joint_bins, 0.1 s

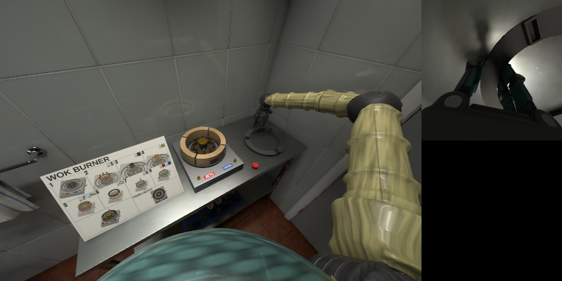R joints 104 47 50 72 -71 -64 107, 883 -484 23, 3 0 -100, -100 0 -3, 36. Torso joints 676. Base. Camera 134 -15 679, 71 -11 -69, -16 -99 0

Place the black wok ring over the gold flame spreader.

134 134 127 139 119 136 135 0 128 128 128 128
